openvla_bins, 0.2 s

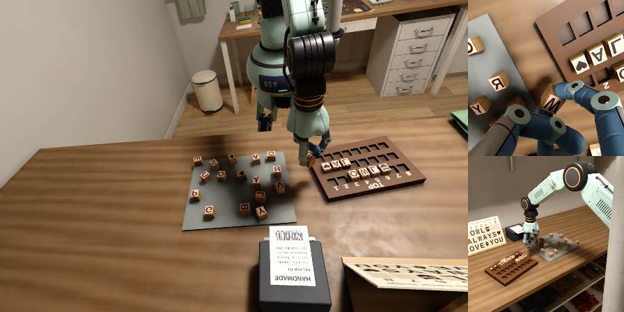R 183 -2 609, 18 72 67, 61 46 -65, 29, tips 0 28 102, 17 9 147, -18 10 147. Camera 1356, -17 -71 -68

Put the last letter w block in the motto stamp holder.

164 121 127 114 74 80 26 128 128 128 128 128 128 128 128 128
